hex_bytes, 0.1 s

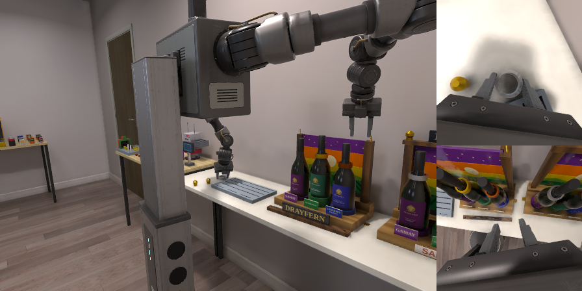R 490 153 917, 17 94 29, 86 0 -51, 41. L 7 511 1594, -9 82 57, 99 0 16, 53. Base. Camera 542, -1 19 98, 100 4 0

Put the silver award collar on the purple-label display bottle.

800800800800800800A0B81586570A7B18028668E8800800800
